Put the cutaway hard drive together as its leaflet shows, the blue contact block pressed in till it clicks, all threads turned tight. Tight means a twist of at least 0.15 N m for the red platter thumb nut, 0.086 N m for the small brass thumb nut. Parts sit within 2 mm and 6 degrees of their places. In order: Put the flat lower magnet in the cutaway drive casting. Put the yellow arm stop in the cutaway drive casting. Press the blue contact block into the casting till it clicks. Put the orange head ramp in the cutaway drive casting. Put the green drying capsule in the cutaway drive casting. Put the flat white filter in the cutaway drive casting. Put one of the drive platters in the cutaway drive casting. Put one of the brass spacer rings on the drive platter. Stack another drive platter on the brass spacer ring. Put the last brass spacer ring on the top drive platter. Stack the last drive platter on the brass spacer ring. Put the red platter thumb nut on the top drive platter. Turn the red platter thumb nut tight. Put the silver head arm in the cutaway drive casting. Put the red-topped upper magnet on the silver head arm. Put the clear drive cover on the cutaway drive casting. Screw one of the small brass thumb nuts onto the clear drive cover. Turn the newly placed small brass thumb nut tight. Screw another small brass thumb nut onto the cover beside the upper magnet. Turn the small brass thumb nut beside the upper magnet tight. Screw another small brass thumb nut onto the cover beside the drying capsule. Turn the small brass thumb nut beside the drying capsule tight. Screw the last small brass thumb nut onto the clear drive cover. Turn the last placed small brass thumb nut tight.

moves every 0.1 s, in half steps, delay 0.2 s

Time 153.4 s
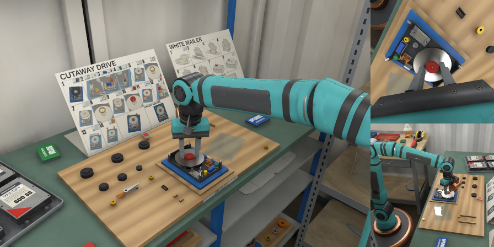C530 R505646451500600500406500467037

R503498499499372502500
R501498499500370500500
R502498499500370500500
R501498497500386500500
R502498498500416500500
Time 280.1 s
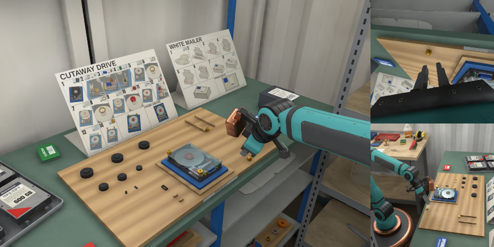C530 R551645458480581555437532429021

R519502507510544545500
R519502505510544546500
R517504504508538542500
R512508502506528533500
R507510503504516520500
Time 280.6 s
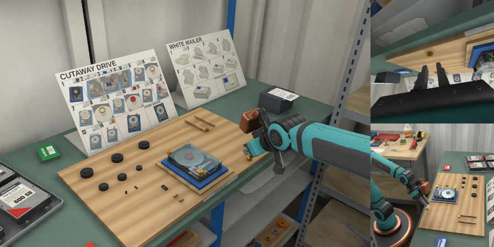C530 R554645459475569568410508458021

R504508502502508510500
hold
R503500499
hold
hold
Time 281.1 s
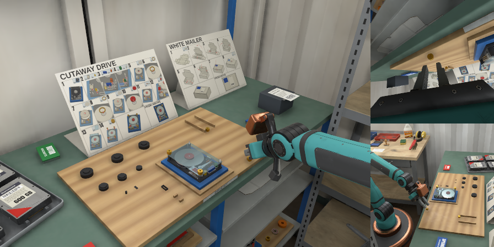C530 R555647460474565571406501465021

hold
hold
R502500501
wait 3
R503508499
R501516498
R501524498500502500500
R501522498
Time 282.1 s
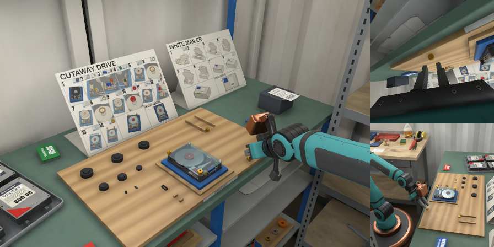C530 R555648460474565571406501465021

R500518500
R500512500
R500508500
hold
R503502499
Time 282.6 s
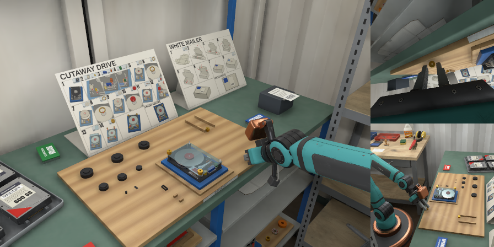C530 R555653460474565572406501466021

R503500499500500500494
hold
R501498498500500500494
R501498498500500500494
hold
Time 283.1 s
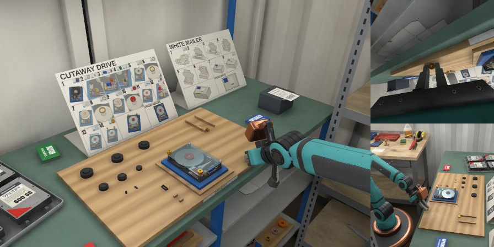C530 R555653460474565572406501466015

R500498500500500500495
R500496500
R502488501
R503476499498500499500
R502464501489500496500
R499460502478500492500
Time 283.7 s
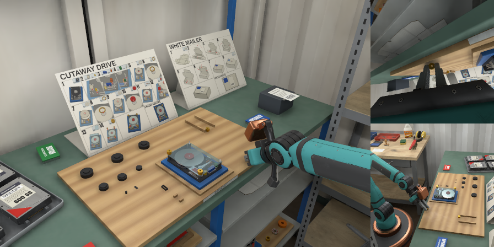C530 R555652460474565571406501466014

R497470503463500486500
R494484504453500482500
R494496504445500481500
R496500505441500480500
R497502503440500478500
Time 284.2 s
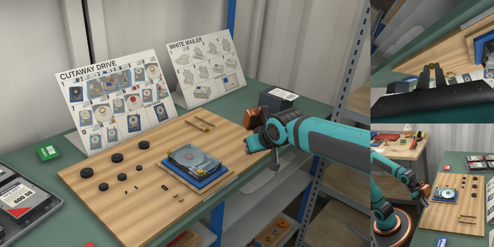C530 R554646460481582554406501466014

R497500503440500478500
R497500501440500478500
R497498501440500478500
R497498501440500478500
R497496501440500478500
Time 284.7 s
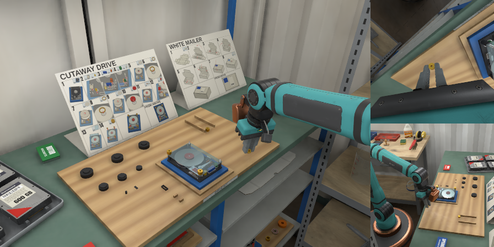C530 R553647461496599512406501465014

R497498501442500479500
R497502501446500480500
R497510501455500483500
R498516499464500487500
R501524498477500492500
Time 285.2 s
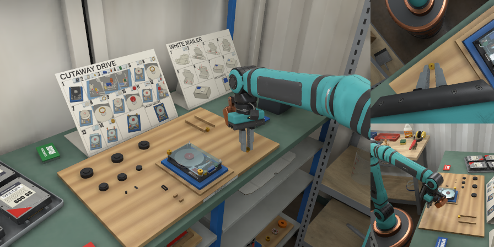C530 R553647462512594469406501465014

R501528498
R501524498496500499500
R501518498
R501510498
R501506498
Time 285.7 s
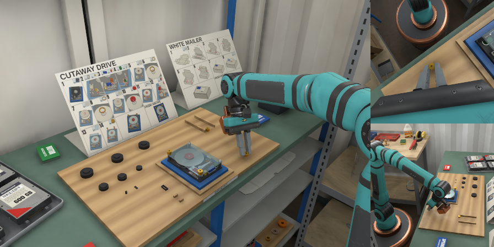C530 R552653462517589457406500465014

hold
hold
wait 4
R499498496
hold
hold
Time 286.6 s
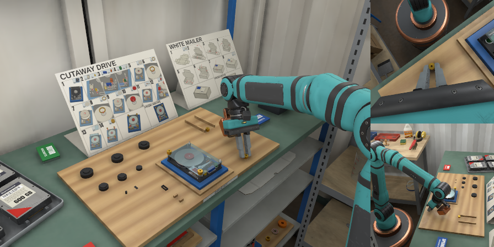C530 R552654462517589457406500465014

hold
R501498498500500500510
R501498498500500500507
hold
hold
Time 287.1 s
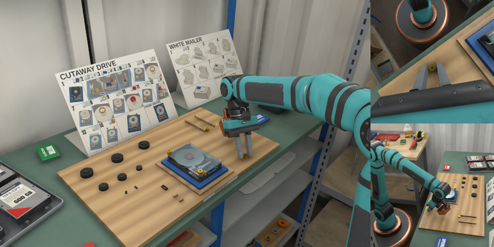C530 R552654462517589457406500465021

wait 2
R499494497
R499484497
R499472496
R501464496501498503500
R501462496504492506500
R501470498512478515500
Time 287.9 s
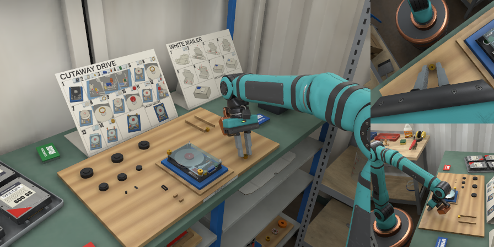C530 R552651462517589457406500465021

R501482496519462524504
R502490494525450528500
R502496496526446529500
R499496497528446527500
R500498497529446525500
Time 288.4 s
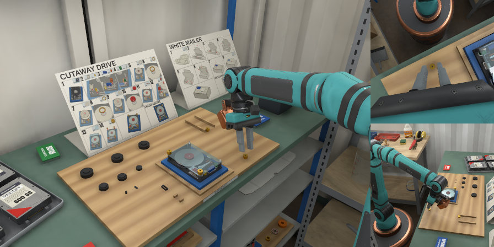C530 R552647462512595471418493443025

R500498497529446521500
R502500496529448517500
R500504497524458512500
R501508497517472508500
R501508497509486504500
